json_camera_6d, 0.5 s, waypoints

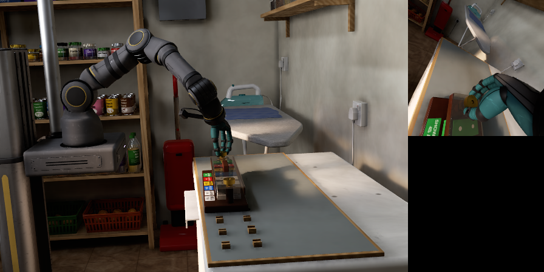R 54 46 1429, 5 98 18, 56 -18 81, 24, tips 13 19 104, 21 54 106, 6 56 105. Base. Camera 399, -4 -98 -18
{"arm": {"position": [0.054, 0.046, 1.429], "rotation": [-0.830, -0.062, 0.554, 0.556, -0.178, 0.812], "gripper": 0.024, "thumb": [0.013, 0.019, 0.104], "index": [0.021, 0.054, 0.106], "middle": [0.006, 0.056, 0.105]}, "base": [0.000, 0.000, 0.000]}

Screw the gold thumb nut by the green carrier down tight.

{"arm": {"position": [0.054, 0.047, 1.429], "rotation": [-0.783, -0.077, 0.618, 0.620, -0.171, 0.765], "gripper": 0.006, "thumb": [0.014, 0.041, 0.098], "index": [0.019, 0.044, 0.102], "middle": [0.005, 0.045, 0.101]}, "base": [0.000, 0.000, 0.000]}
